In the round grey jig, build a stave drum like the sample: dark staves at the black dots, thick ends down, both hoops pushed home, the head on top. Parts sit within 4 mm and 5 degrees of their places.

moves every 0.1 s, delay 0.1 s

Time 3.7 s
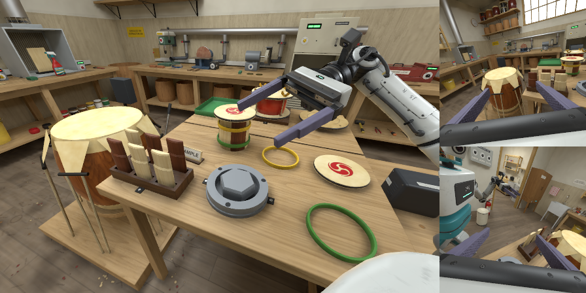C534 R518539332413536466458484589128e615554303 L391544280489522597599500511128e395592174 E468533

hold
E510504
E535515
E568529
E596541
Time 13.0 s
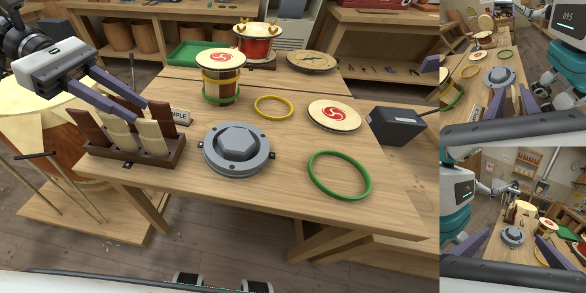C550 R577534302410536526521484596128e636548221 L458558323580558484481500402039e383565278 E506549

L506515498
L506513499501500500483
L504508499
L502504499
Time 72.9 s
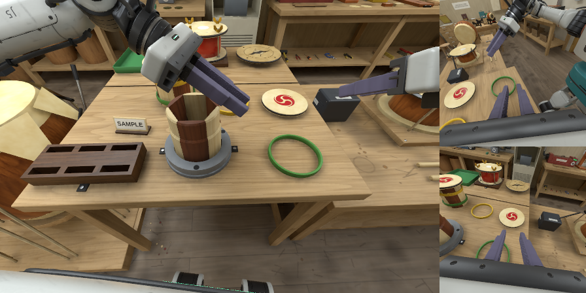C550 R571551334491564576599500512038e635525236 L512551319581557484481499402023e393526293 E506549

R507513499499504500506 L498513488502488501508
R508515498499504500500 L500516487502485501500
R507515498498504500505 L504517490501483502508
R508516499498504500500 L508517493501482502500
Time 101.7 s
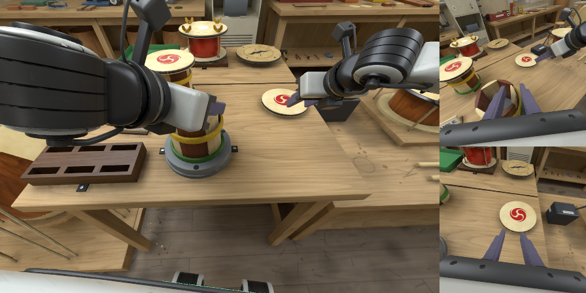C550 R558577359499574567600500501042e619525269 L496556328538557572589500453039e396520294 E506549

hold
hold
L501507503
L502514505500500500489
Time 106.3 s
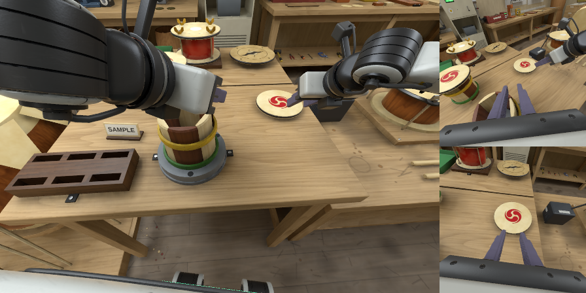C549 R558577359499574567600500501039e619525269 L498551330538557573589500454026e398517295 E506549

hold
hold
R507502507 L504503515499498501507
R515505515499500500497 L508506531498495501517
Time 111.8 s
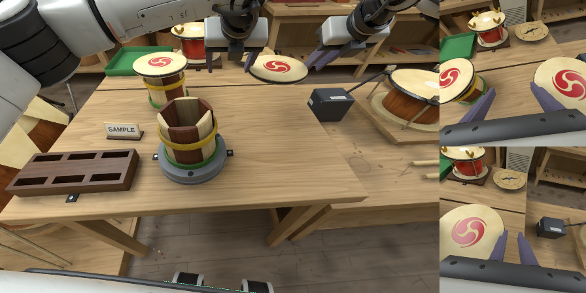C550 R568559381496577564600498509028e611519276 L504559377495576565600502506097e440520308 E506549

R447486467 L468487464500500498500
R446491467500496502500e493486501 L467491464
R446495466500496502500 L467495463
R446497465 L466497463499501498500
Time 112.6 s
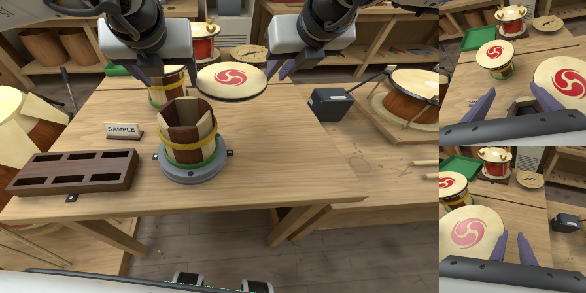C550 R531554353494577564599498512028e604509278 L468554346493576565600502509097e401517296 E506549

R448499465500496502500e474485510 L467498466
R452499468500495502500e475488509 L472499469499500498500
R458499473 L478500474
R466500479 L486500481
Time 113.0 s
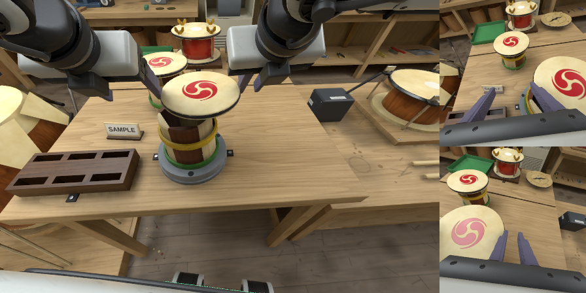C550 R514554340494576564599497513027e594503282 L451554332492576564599502510097e385519284 E506549

R472501484 L491500487
R479502488 L497502492
R483504492 L502504495
R487504495 L506505498
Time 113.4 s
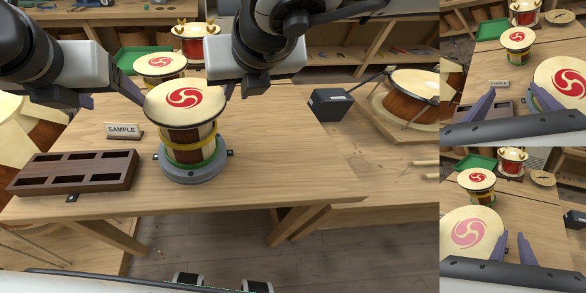C550 R508555335493576564599497514027e587501284 L445555327492577564599502511097e378522277 E506549

R489504496 L507504500
hold
hold
R489499497
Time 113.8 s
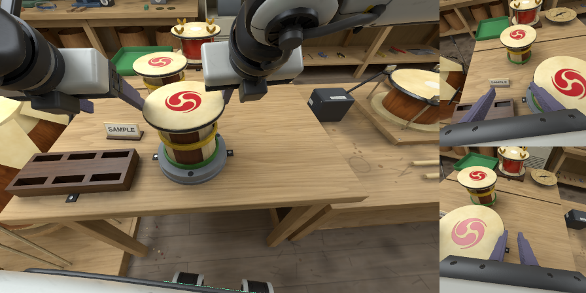C550 R507557335493577564599497514027e587502284 L444557327491577563599502511097e377523276 E506549

hold
R489500497500497504500
R486503498500497506500 L505498502502502500500
R483506499501497508500 L502497503502502502500
R485508499501497508500 L504498502502501502500
R488507498502497507500 L507499501503501501500
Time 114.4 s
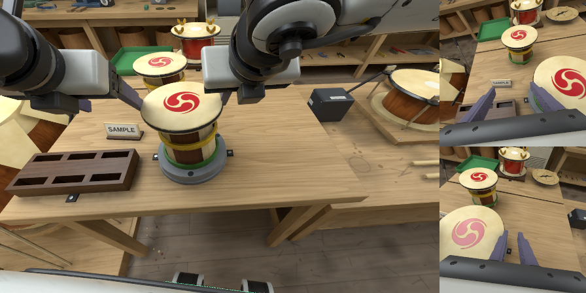C550 R506559335490576565599501514027e587504285 L443557327489576564599506511097e377522276 E506549

R490503496 L509499500502502500500
R491500496 L510500500
R492499496 L511500499
R492499495 L511500499
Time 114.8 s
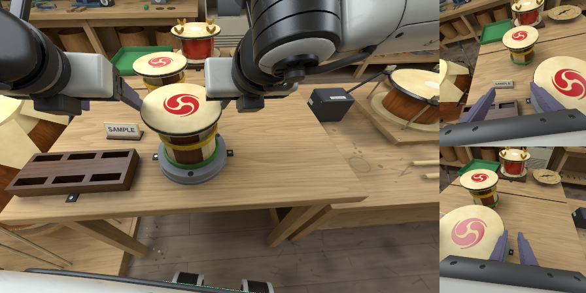C550 R506561335487574566599505514027e589506285 L443556327485574565599510511097e379522278 E506549

R492498495 L511500499
R492497496499497502500 L510502499501502496500
R491497497499497500500 L509505500500502495500
R489498497498497499500 L508507501499502494500
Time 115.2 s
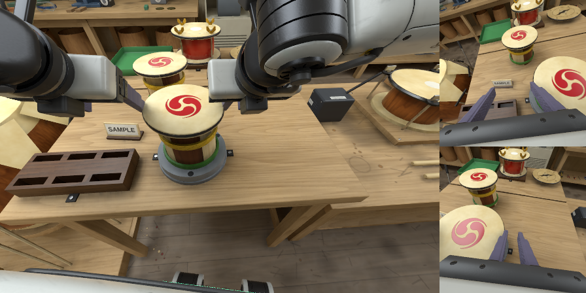C550 R507561335488575565599504514027e590506285 L444557326486574565599509511097e380521279 E506549

R489499497498497499500 L508508501499502493500
R489500497498497500500 L508507501499502493500
R490501497499497501500 L508505500
L509503500
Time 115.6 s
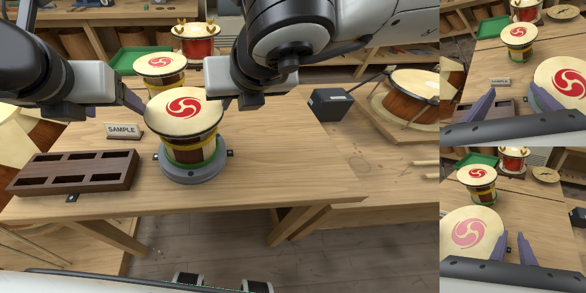C550 R507561335492577563599500513027e587505285 L444560327490577563599504511097e377524277 E506549

R490502497 L509502500
R490502497499497502500
hold
hold
R496501498500498501500 L503501500500501499500
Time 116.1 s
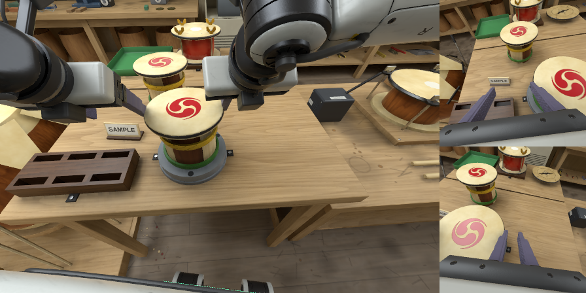C549 R507561335492577563599499514027e587505286 L444561327491577563599503511097e377525276 E506549

R502500499500499500500 L498500499500500500500
R506498500 L495499499
R511497501500499501507e512498493 L490497498
R519494502501497501500 L480490498
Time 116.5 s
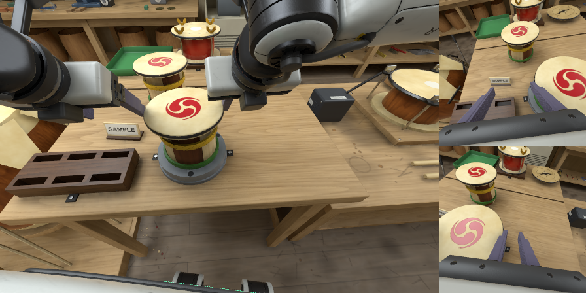C550 R508561334492577563599499514030e588504285 L442561326490577563599503512100e376525275 E506549

R525492501502495500525 L472484498501499499509
R530491499504494501500 L467481500
R532490497506494501540 L465479503501499500519
R533490496507495501524 L465478505501499499500
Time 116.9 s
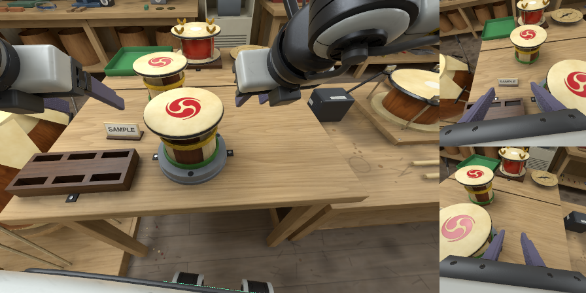C550 R519558335487574566598499521055e602506278 L431554326491576564599502512103e369527263 E506549

R533490495507496502533 L466478506501498499509
R532490494508497503500 L469480507501498499500
R532490494509497503528e534516460 L475483506
R528492494508497502500 L485491504501499500500
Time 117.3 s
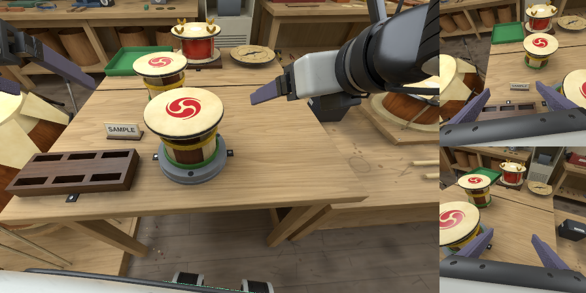C550 R533553333479565573596500527107e620513264 L416545328491576565599500514128e365530252 E506549

R523493494507498502500
R513496497
R504499500501500500500
R500500501
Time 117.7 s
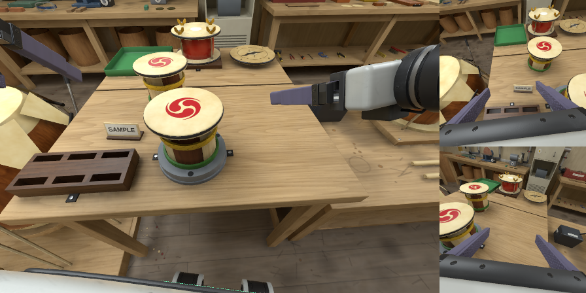C550 R543550330475557578595500530128e629519250 L412543329491575565599500515128e364531250 E506549

L500500500
hold
hold
hold
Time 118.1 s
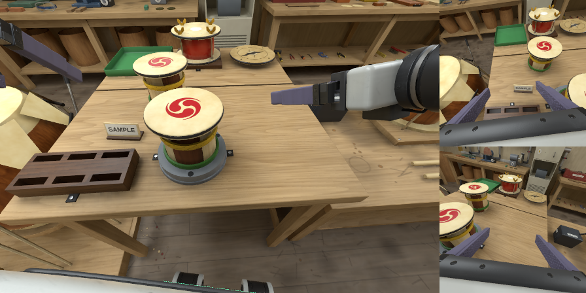C550 R543550330475557578595500530128e629519250 L412543329490575565599500515128e364531250 E506549

hold
hold
hold
hold
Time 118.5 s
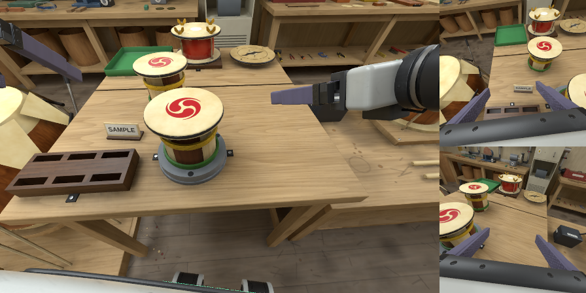C550 R543550330475557578595500530128e629519250 L412543329490575565599500515128e364531250 E506549

hold
hold
hold
hold
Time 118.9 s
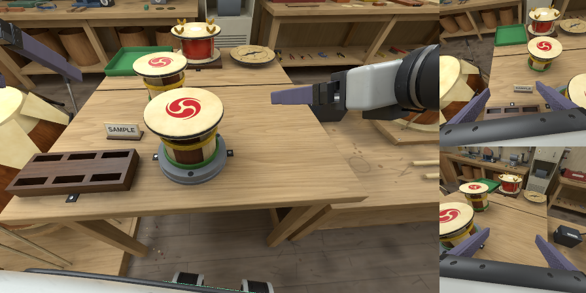C550 R543550330475557578595500530128e629519250 L412543329490575565599500515128e364531250 E506549

done
